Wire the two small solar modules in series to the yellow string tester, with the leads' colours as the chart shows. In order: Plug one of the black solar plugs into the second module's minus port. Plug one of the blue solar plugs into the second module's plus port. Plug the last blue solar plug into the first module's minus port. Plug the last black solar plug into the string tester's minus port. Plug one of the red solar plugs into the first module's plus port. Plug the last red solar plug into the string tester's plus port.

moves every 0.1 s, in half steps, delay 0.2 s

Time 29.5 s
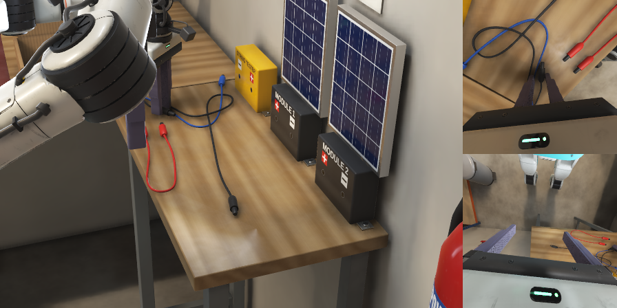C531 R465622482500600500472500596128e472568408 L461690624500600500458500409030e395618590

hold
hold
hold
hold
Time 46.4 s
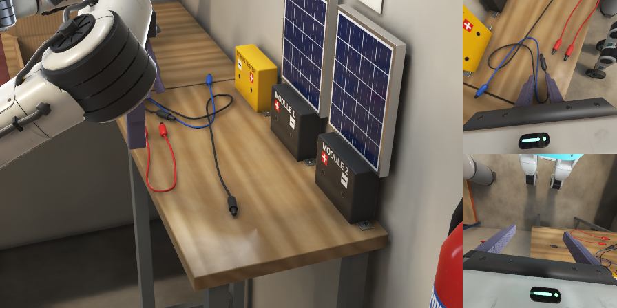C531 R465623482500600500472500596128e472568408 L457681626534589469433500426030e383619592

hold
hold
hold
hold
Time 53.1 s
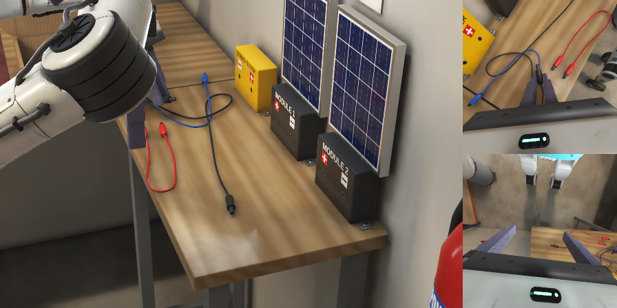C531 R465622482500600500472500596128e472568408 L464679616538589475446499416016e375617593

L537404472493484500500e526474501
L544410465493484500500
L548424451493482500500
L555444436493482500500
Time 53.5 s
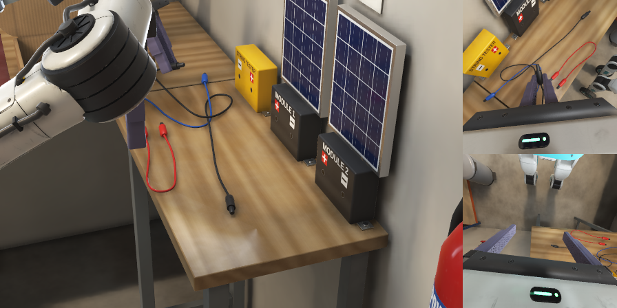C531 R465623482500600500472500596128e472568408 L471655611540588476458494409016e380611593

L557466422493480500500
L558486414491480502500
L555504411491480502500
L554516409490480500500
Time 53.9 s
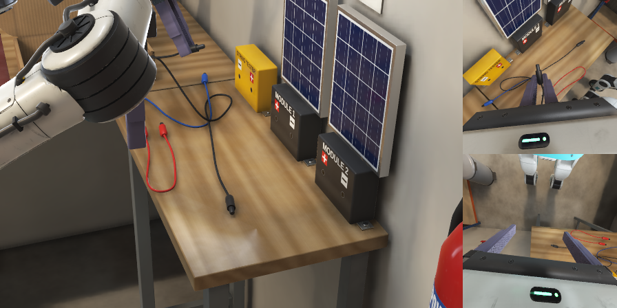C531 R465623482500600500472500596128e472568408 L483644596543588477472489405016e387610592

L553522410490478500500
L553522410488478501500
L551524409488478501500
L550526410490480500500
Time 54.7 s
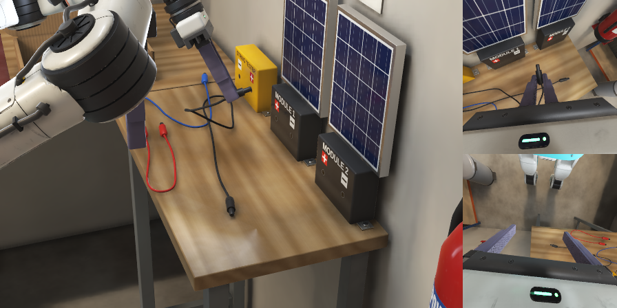C531 R465622482500600500472500596128e472568408 L505653560548585479500476403016e401616587

L545544416490482500500
L545546416490482500500
L545546416490482500500
L546548418492484499500e551518454
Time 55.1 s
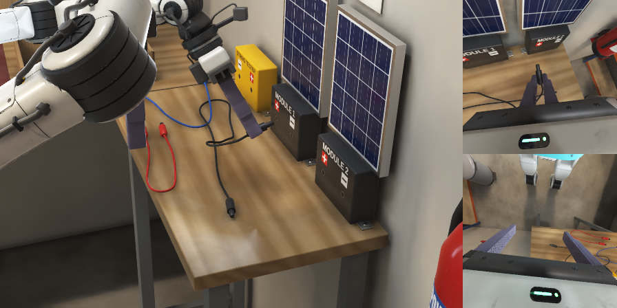C531 R465623482500600500472500596128e472568408 L516663539551584480516468407016e415622579

L554546422492486499500
L559544433493486500500
L564540455494488499500
L563532478496492498500
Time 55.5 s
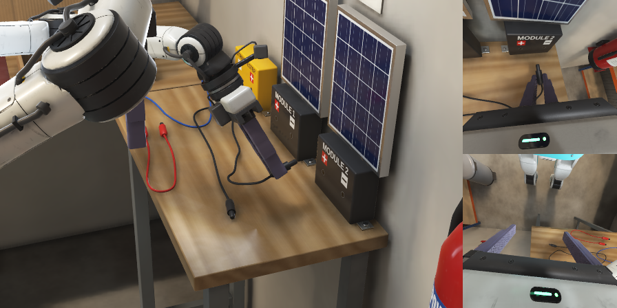C531 R465622482500600500472500596128e472567408 L526672524553583480526462411016e424625571

L549520498
L534510509
L522504509
L511502504
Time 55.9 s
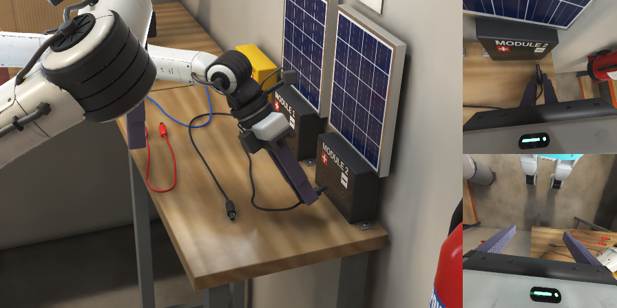C531 R466623482500600500472500596128e472567408 L539679517554582481531460414016e434627558

hold
hold
hold
hold
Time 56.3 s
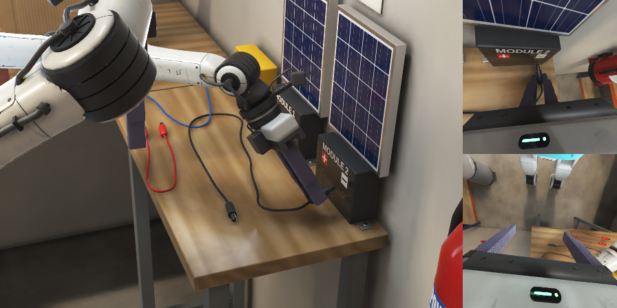C531 R465623482500600500472500596128e472567408 L541680518554582481531460414016e434627557

hold
hold
hold
hold
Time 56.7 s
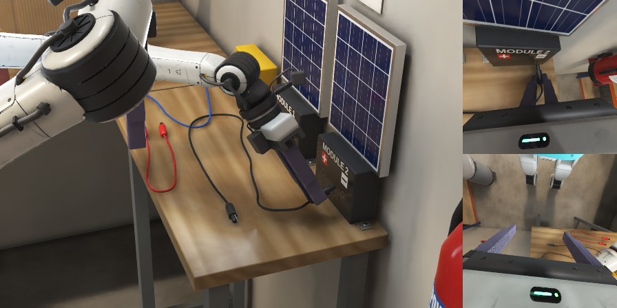C531 R465623482500600500472500596128e472567408 L541680518554582481531460414016e434627557

hold
hold
hold
hold
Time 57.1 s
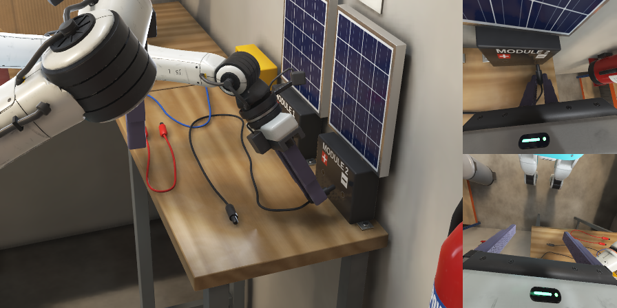C531 R465623482500600500472500596128e472567408 L541680518554582481531460414016e434627557

hold
hold
hold
hold
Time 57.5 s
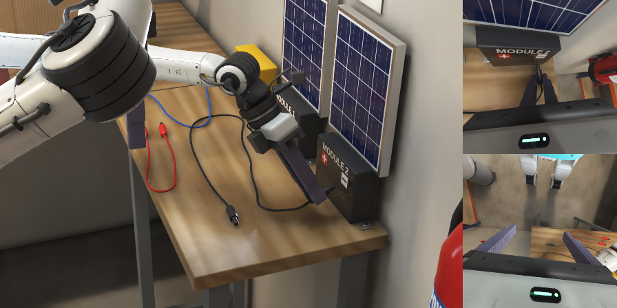C531 R465623482500600500472500596128e472567408 L541680518554582481531460414016e434627557

hold
hold
hold
hold
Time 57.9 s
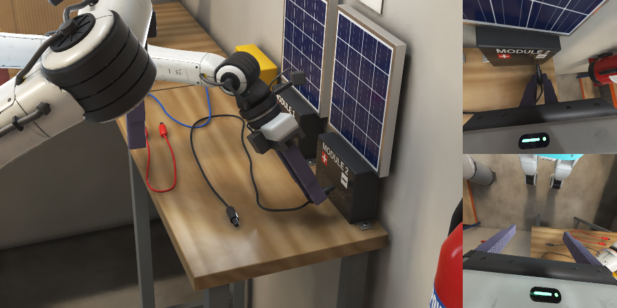C531 R465623482500600500472500596128e472567408 L541680518554582481531460414016e434627557

hold
hold
hold
hold
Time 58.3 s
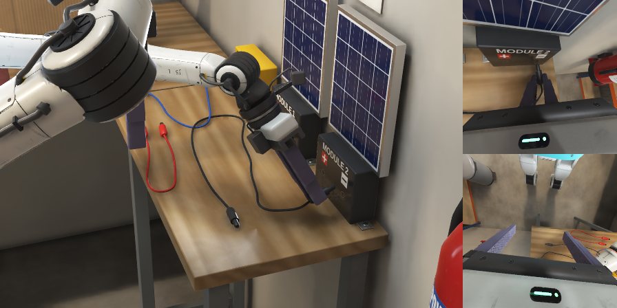C531 R465623482500600500472500596128e472567408 L541680518554582481531460414016e434627557

hold
hold
hold
hold
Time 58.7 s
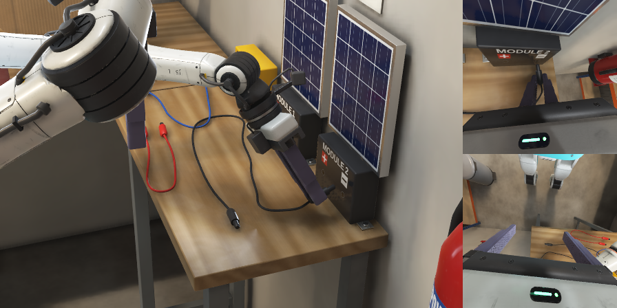C531 R465623482500600500472500596128e472567408 L541680518554582481531460414016e434627557

hold
hold
hold
hold
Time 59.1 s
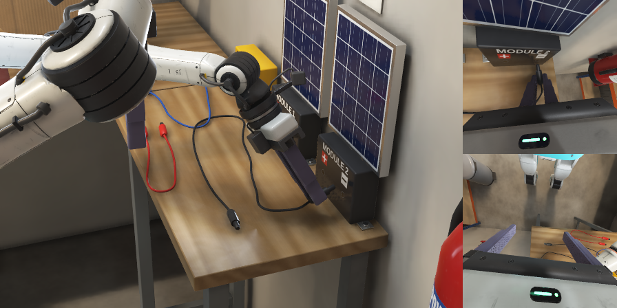C531 R465623482500600500472500596128e472567408 L541680518554582481531460414016e434627557

hold
hold
hold
hold
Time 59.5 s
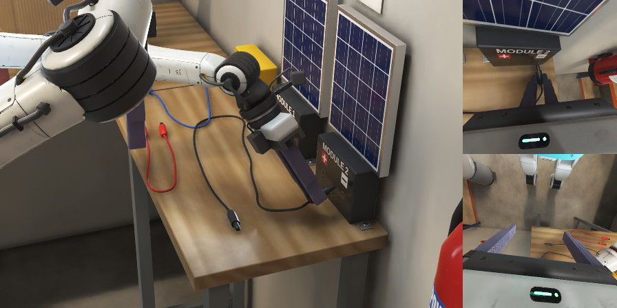C531 R465623482500600500472500596128e472567408 L541680518554582481531460414016e434627557

hold
hold
hold
hold
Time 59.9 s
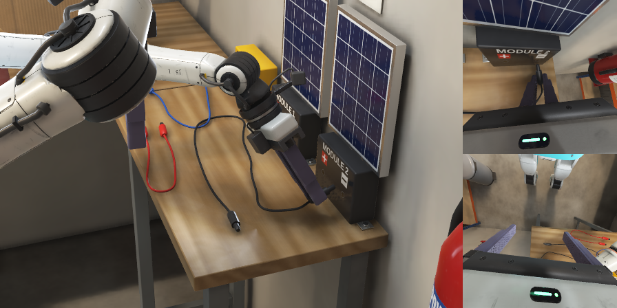C531 R465623482500600500472500596128e472567408 L541680518554582481531460414016e434627557

hold
hold
hold
hold
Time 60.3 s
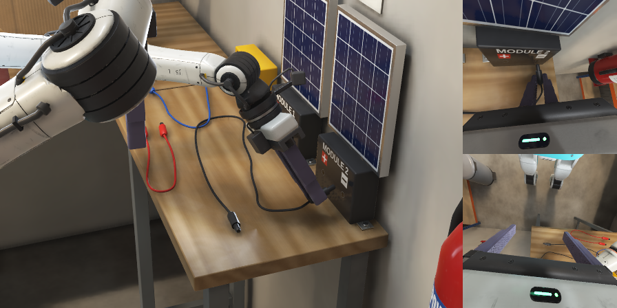C531 R465623482500600500472500596128e472567408 L541680518554582481531460414016e434627557

hold
hold
hold
hold
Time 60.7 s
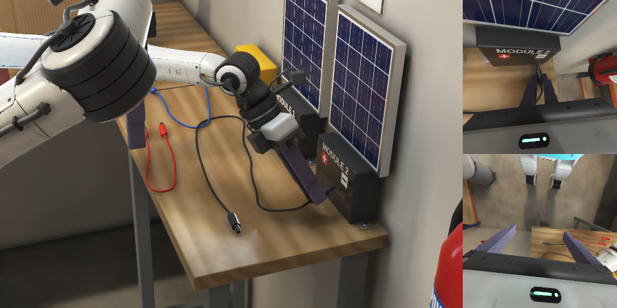C531 R465623482500600500472500596128e472567408 L541680518554582481531460414016e434627557

hold
hold
hold
hold
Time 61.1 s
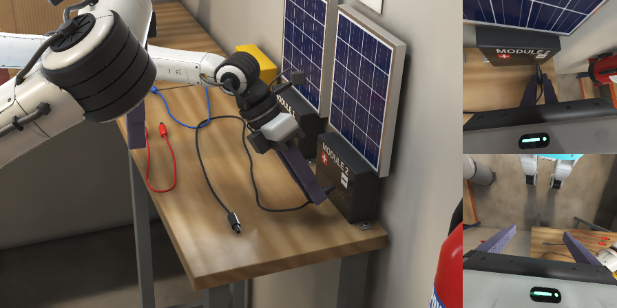C531 R465623482500600500472500596128e472567408 L541680518554582481531460414016e434627557

hold
hold
hold
hold
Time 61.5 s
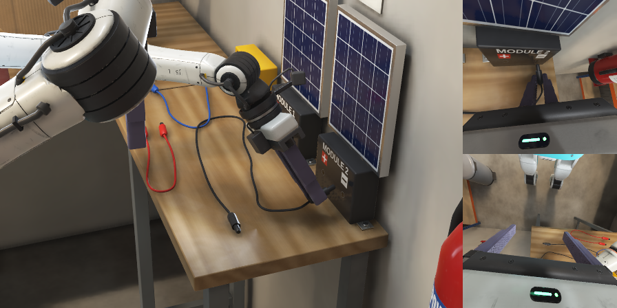C531 R465623482500600500472500596128e472567408 L541680518554582481531460414016e434627557

hold
hold
hold
hold
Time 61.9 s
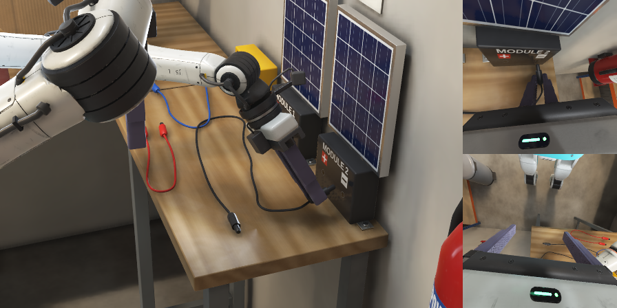C531 R465623482500600500472500596128e472567408 L541680518554582481531460414016e434627557

hold
hold
hold
hold
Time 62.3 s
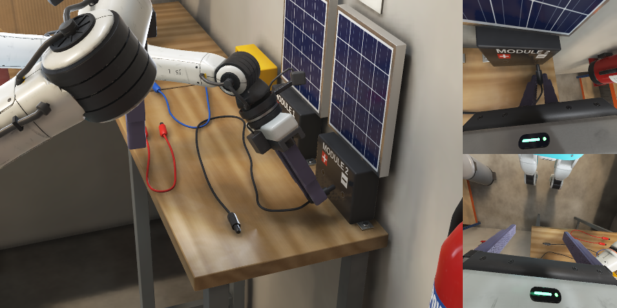C531 R465623482500600500472500596128e472567408 L541680518554582481531460414016e434627557

hold
hold
hold
hold
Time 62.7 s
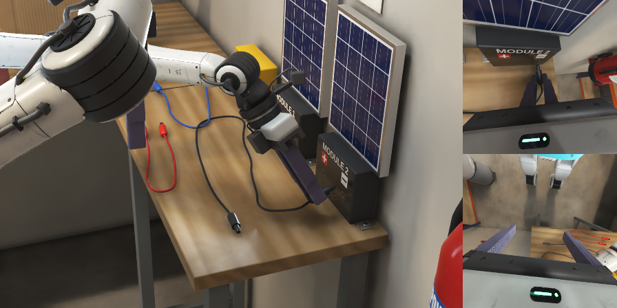C531 R465623482500600500472500596128e472567408 L541680518554582481531460414016e434627557

hold
hold
hold
hold
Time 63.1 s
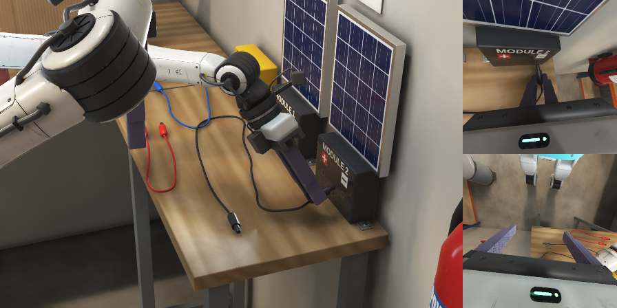C531 R465623482500600500472500596128e472567408 L541680518554582481531460414016e434627557

hold
hold
hold
L492504499513498500500
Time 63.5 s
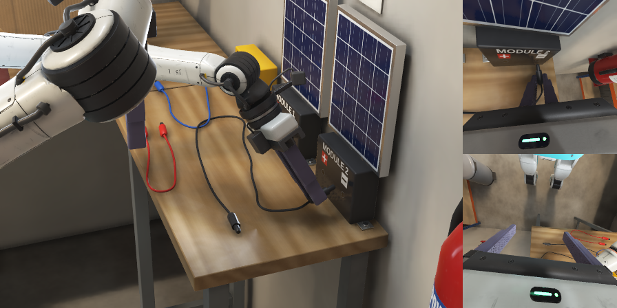C531 R465623482500600500472500596128e472567408 L541680518554582481531460414016e434627557

L482510496526498501500
L481512494530498500500
L484510495530498500500
L486512495530498500500
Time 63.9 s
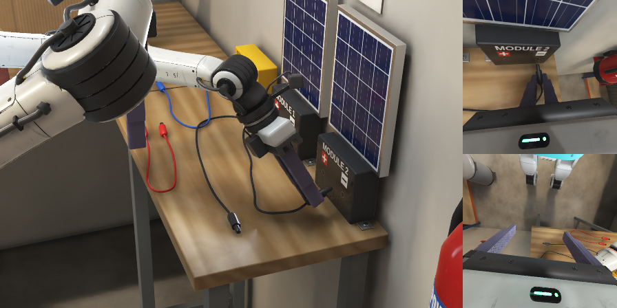C531 R465623482500600500472500596128e472567408 L539681518554584489532468411016e435626556

L488514494530498500500
L490518497530498500500
L492522496526498501500
L495524496513500500500
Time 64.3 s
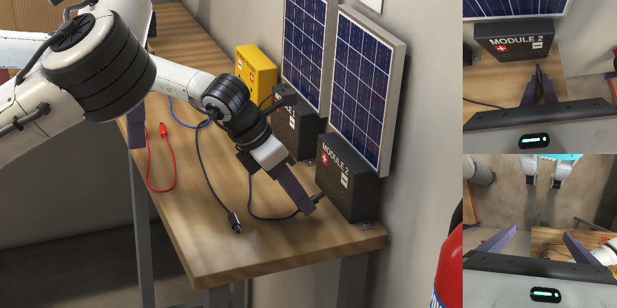C531 R465623482500600500472500596128e472567408 L536684517554583512534492406016e438625551

L497522500504500499510
L501512502500500500507
L500504500
hold
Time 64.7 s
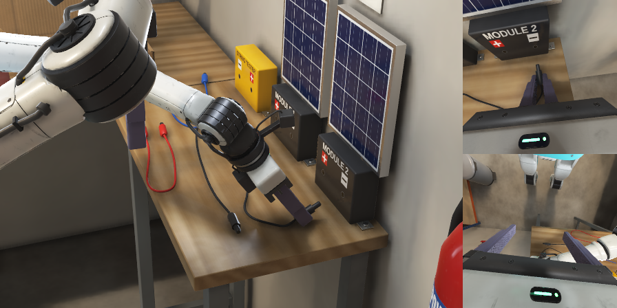C531 R465623482500600500472500596128e472567408 L535688517554582520534500406016e439626548

hold
hold
hold
L504500502
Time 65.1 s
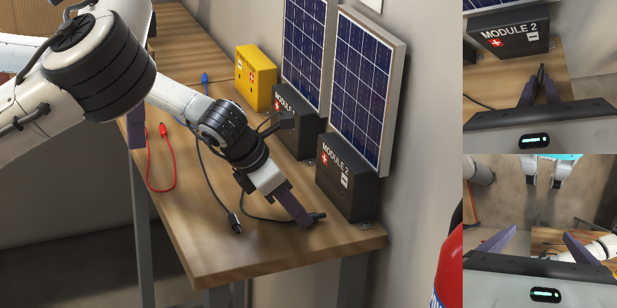C531 R465623482500600500472500596128e472567408 L535689517553582520534500406023e439626548

L508500504500500500478
L507500502
hold
hold
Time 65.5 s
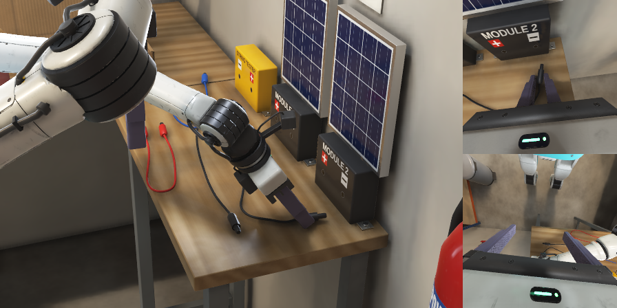C531 R465623482500600500472500596128e472567408 L536689517553582520534500406023e439626548

hold
hold
hold
hold
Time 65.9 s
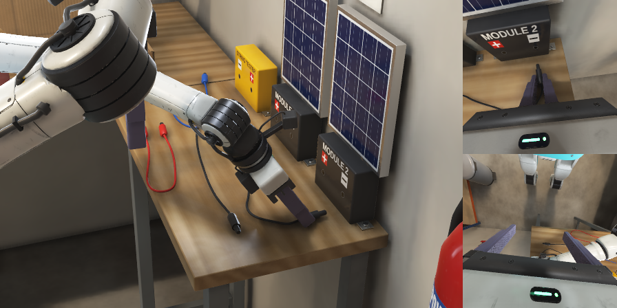C531 R465623482500600500472500596128e472567408 L536689517553582520534500406016e440626548

hold
hold
hold
hold
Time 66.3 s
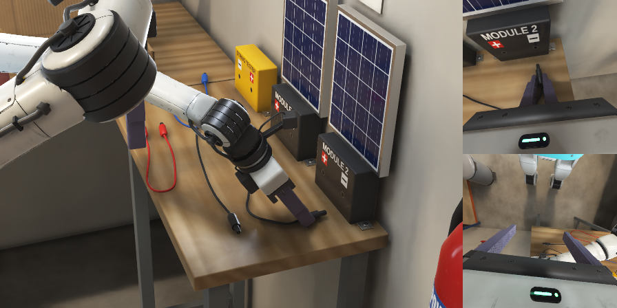C531 R465623482500600500472500596128e472567408 L536689517553582520534500406016e440626548

hold
hold
hold
hold
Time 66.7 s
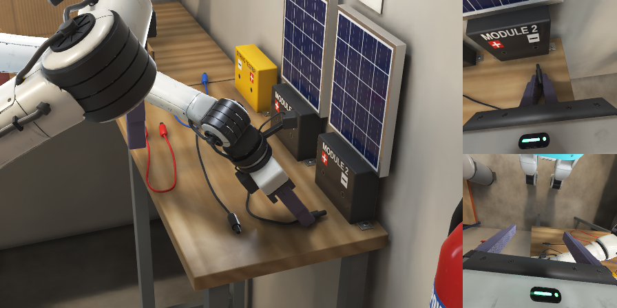C531 R465623482500600500472500596128e472567408 L536689517553582520534500406016e440626548

hold
hold
hold
hold
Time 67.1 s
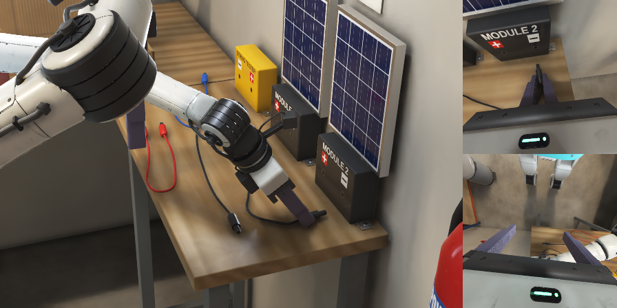C531 R465623482500600500472500596128e472567408 L536689517553582520534500406016e440626548

hold
hold
hold
hold
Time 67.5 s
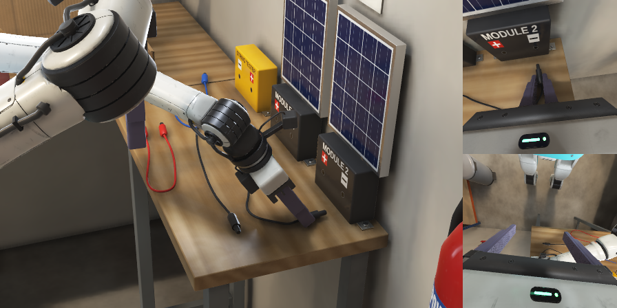C531 R465623482500600500472500596128e472567408 L536689517553582520534500406016e440626548

hold
hold
hold
hold
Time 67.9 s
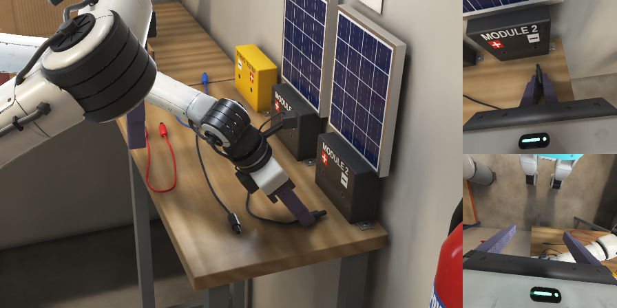C531 R465623482500600500472500596128e472567408 L536689517553582520534500406016e440626548

hold
hold
hold
hold
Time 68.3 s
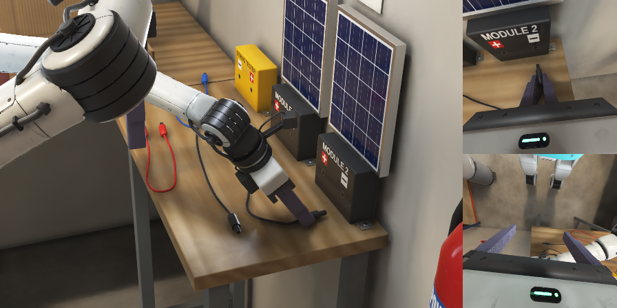C531 R465623482500600500472500596128e472567408 L536689517553582520534500406016e440626548

hold
hold
hold
hold
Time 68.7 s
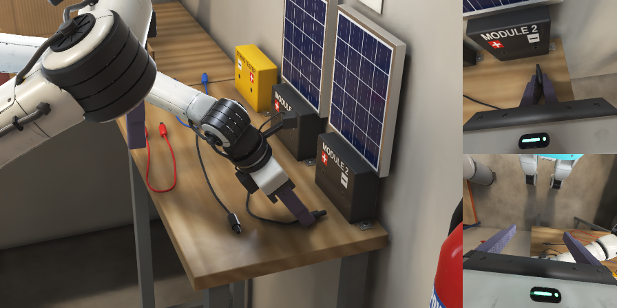C531 R465623482500600500472500596128e472567408 L536689517553582520534500406016e440626548

hold
hold
hold
hold
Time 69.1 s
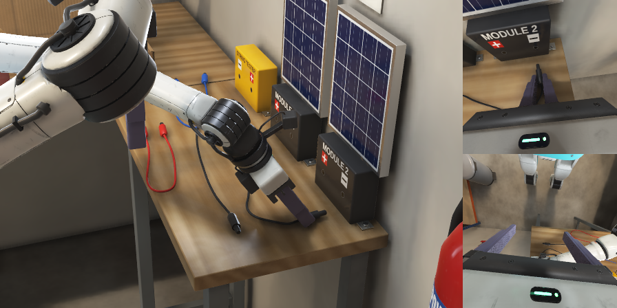C531 R465623482500600500472500596128e472567408 L536689517553582520534500406016e440626548

hold
hold
hold
hold
